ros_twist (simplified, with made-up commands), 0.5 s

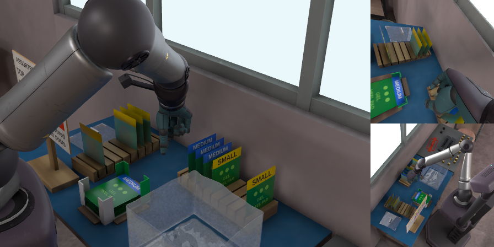R 465 126 138, -17 -14 -97, 60 77 -22, 15, tips 15 25 124, 15 68 126, 6 43 74, -10 40 66, -21 39 60. Base. Camera 51 -711 707, 43 77 -48, 87 -49 1

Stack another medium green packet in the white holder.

twist: {linear: {x: 0.083, y: -0.051, z: 0.032}, angular: {x: 0.12, y: -0.08, z: 0.71}}
gripper: {position: 0.015}
thumb: {thumb_x: 0.000, thumb_y: 0.000, thumb_z: 0.000}
index: {index_x: 0.000, index_y: 0.000, index_z: 0.000}
middle: {middle_x: 0.000, middle_y: 0.000, middle_z: 0.000}
ring: {ring_x: 0.000, ring_y: 0.000, ring_z: 0.000}
little: {little_x: 0.000, little_y: 0.000, little_z: 0.000}
cmd_vel: {linear: {x: 0.000, y: 0.000}, angular: {z: 0.000}}
